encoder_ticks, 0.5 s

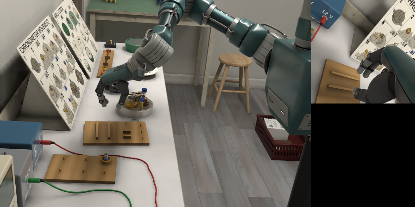R joints 115 36 -115 114 63 -85 96, 555 -120 126, 4 -18 -98, 94 -32 10, 26, tips 15 26 125, 24 67 125, 6 67 125, -10 40 66, -21 39 60. Torso joints 643. Camera 600 920 623, -15 -89 -43, -99 13 8
3361,2453,735,3341,2760,1083,3142,26,15,26,125,24,67,125,6,67,125,-10,40,66,-21,39,60,643

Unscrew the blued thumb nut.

3416,2491,670,3307,2964,932,3507,26,15,26,125,24,67,125,6,67,125,-10,40,66,-21,39,60,643
